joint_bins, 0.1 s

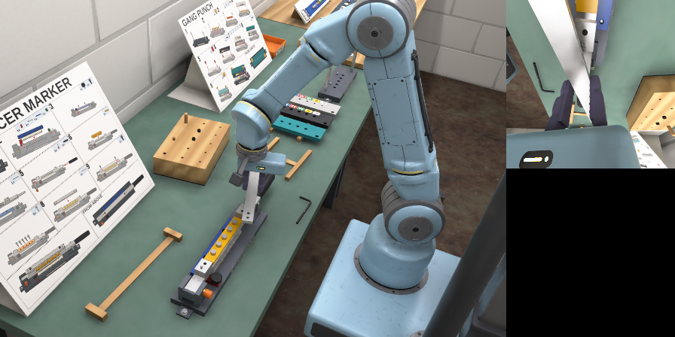R joints -18 17 -15 132 -2 37 58, 414 28 962, 0 0 -100, 95 32 0, 23. Torso joints 518. Base. Camera 85 862 1717, 28 -73 -62, -90 -42 9

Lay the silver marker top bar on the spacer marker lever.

112 130 125 125 129 129 158 0 128 128 128 128
